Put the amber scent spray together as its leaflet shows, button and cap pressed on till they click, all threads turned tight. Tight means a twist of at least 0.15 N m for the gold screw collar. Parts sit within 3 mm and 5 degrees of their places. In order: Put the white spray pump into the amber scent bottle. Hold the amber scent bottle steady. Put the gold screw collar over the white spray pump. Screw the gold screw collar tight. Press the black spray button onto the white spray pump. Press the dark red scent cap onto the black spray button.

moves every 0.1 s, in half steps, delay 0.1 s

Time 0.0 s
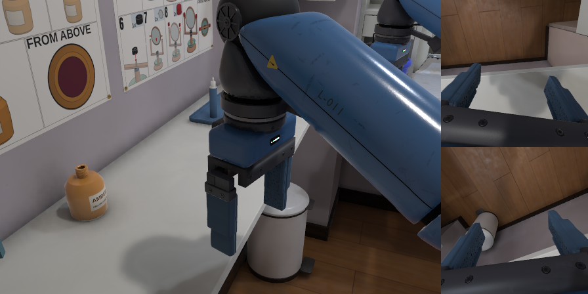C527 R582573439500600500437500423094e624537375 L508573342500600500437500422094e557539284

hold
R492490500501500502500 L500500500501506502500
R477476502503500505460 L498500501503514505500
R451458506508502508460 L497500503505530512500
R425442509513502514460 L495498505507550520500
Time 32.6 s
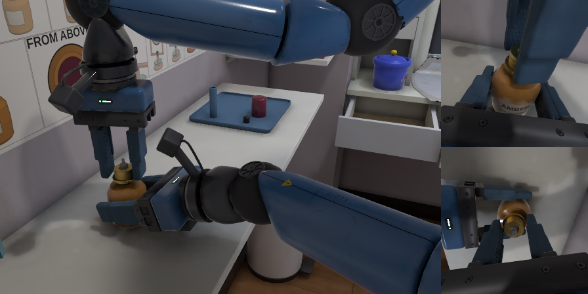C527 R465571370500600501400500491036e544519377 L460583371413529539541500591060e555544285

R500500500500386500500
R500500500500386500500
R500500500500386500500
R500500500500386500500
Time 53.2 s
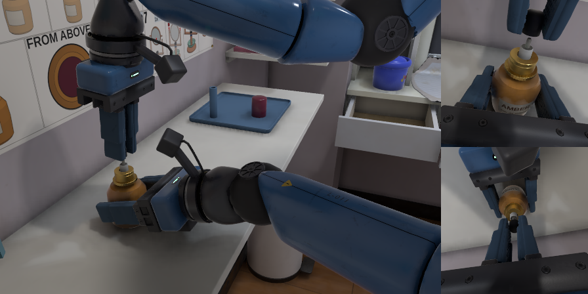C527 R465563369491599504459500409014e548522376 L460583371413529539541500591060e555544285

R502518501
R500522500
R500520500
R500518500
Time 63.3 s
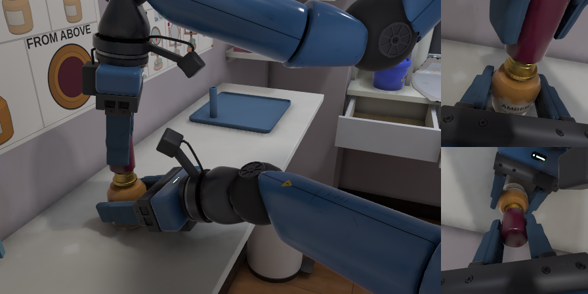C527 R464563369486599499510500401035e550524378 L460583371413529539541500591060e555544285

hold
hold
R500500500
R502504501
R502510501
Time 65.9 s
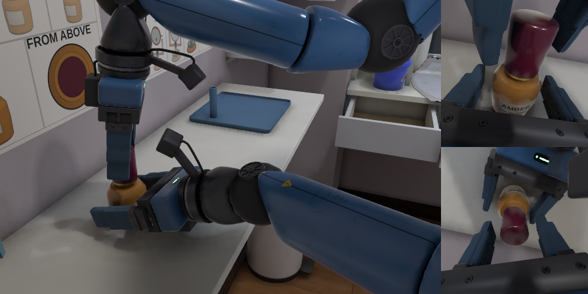C527 R464567369486599499510500401060e550525378 L460583371413529539541500591094e555544285

hold
R501492498 L507498498
R501480498 L517494492
R506462502 L535488484
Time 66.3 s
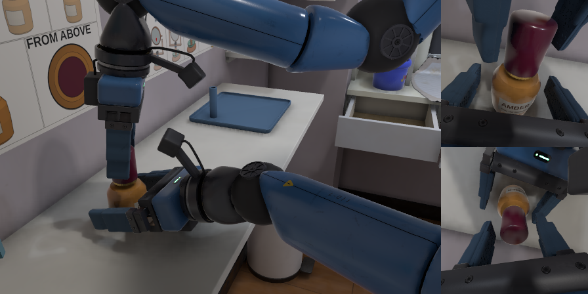C527 R464565369486599499510500401060e550525378 L461583370413529539541500591094e556544284

R514446502499500504500 L556480475
R529448501499500510500 L566478470
R550466505498500516500 L563478471
R552482505498500516500 L549482480
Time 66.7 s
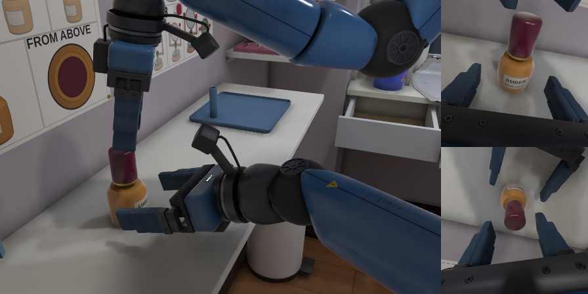C527 R470555370478598498510500401060e557529379 L474578364413530539541500591094e560542272

R536494505499500512500 L527490491
R518500503498500506500 L509496496
hold
hold
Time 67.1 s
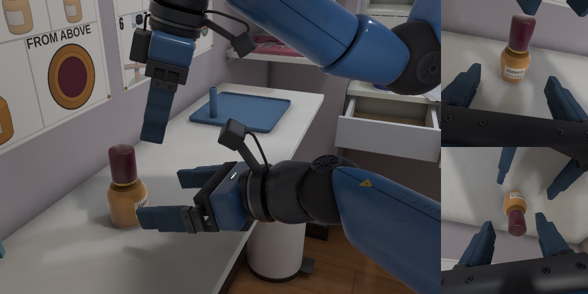C527 R476554371472596497510500401060e563533379 L478577363413529539541500591094e561541269

hold
hold
hold
hold
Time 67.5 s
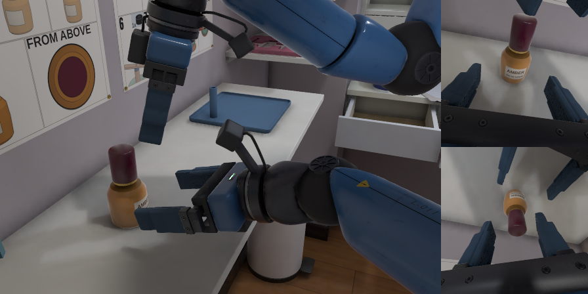C527 R476555370473596497510500401060e563533379 L478577363413529539541500591094e561541269

hold
hold
hold
R500500500
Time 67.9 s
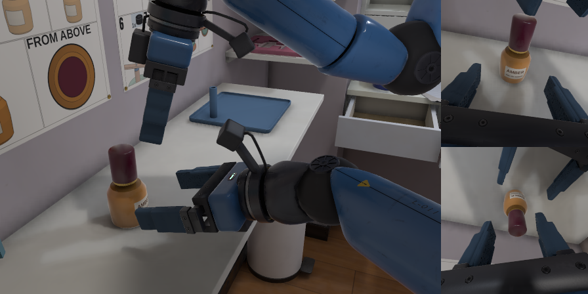C527 R475555370473596497510500401060e563533379 L478577363413529539541500591094e561541269

hold
hold
hold
hold
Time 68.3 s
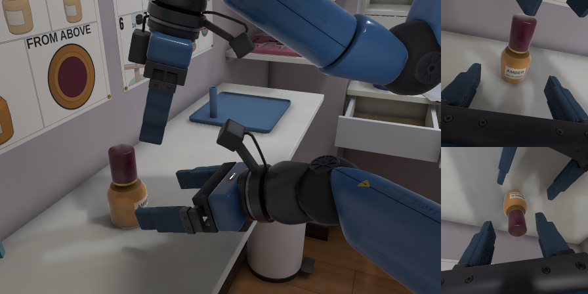C527 R476555371473596497510500401060e563533379 L478577363413529539541500591094e561541269

hold
hold
hold
hold
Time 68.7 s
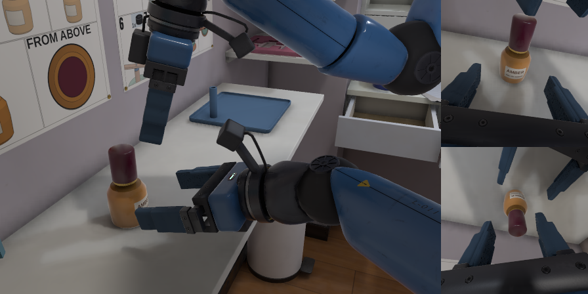C527 R475555371473596497510500401060e563533379 L478577363413529539541500591094e561541269

done
